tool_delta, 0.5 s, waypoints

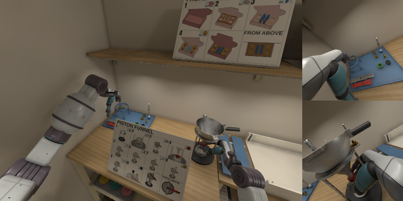R 324 602 473, -62 47 63, 71 1 70, 39, tips 21 28 153, 30 88 155, 5 87 154. L -254 468 671, -7 100 0, -13 -1 -99, 119, tips 22 30 142, 30 -146 143, 5 -146 144. Base. Camera 695, 0 52 85, 100 0 0

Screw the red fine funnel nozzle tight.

R500500500500500500490t500504500i500495500m500495500 L500500500t499500500i500500500m500500500 B500500500
